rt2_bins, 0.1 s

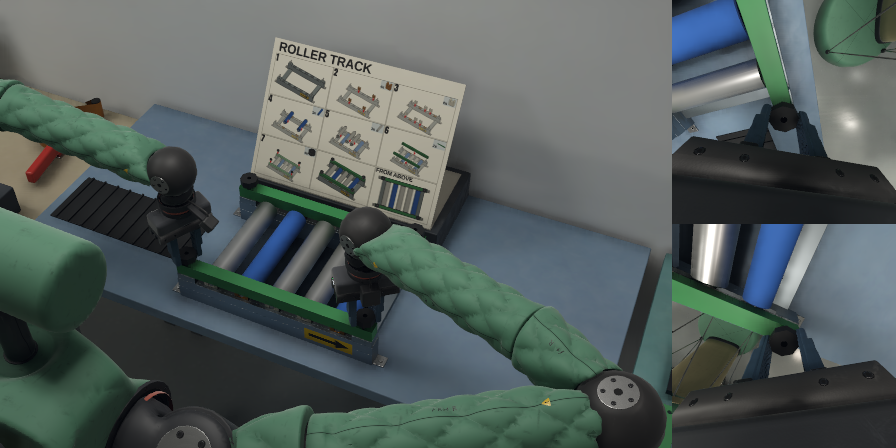R 540 -280 115, 0 0 -100, 61 -79 0, 34. L 537 96 116, 0 0 -100, -89 47 0, 35. Base. Camera -390 -682 1322, 65 32 -69, 43 -90 -1

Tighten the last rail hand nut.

0 128 128 128 127 127 86 255 128 128 128 127 127 87 254 128 128 128
